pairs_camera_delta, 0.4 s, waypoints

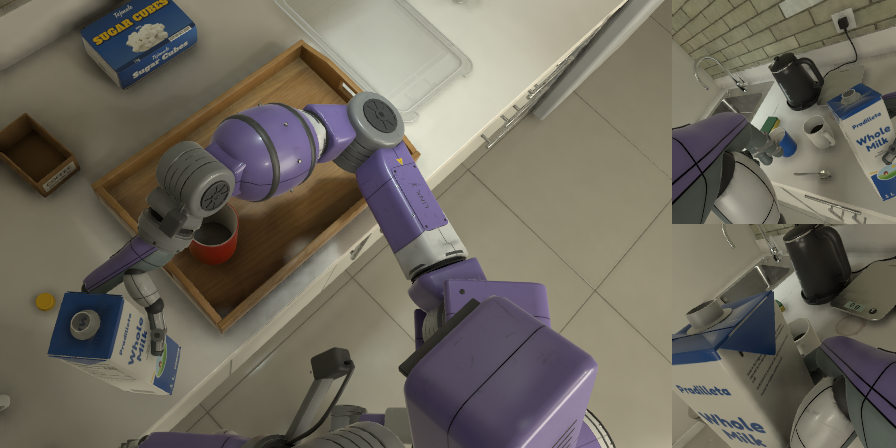R -255 147 737, 7 98 17, -99 5 9, 62, tips 15 8 124, 21 85 125, 4 86 125, -13 85 122. L -130 212 547, -17 36 92, 99 7 16, 96, tips 15 12 123, 21 -106 124, 4 -106 125, -13 -107 122. Camera 1868, 17 -36 -92

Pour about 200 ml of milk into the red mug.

R: position x=+60 y=-33 z=+21 rotation rx=-4.1 ry=+16.4 rz=-3.0 grip=-15 thumb thumb_x=+2 thumb_y=+21 thumb_z=-2 index index_x=+0 index_y=-11 index_z=-1 middle middle_x=+0 middle_y=-7 middle_z=-1 ring ring_x=+0 ring_y=-3 ring_z=+0 | L: position x=+0 y=+0 z=+0
